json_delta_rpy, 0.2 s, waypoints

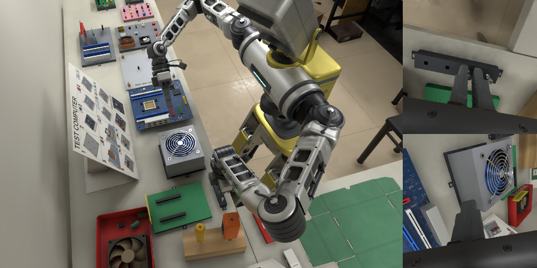R 349 -218 143, 7 70 -71, 7 70 71, 0. L 290 146 45, 0 0 -100, 10 99 0, 8. Base. Camera 536 562 996, -23 -56 -80, -92 39 -1

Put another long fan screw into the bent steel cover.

{"right": {"position": {"x": 0.3, "y": -0.3, "z": -0.2}, "rotation": {"roll": -0.1, "pitch": -0.3, "yaw": -0.1}}, "left": {"position": {"x": 0.0, "y": 0.0, "z": 2.0}, "rotation": {"roll": 0.1, "pitch": 0.0, "yaw": 0.1}, "grip": 0.00}}
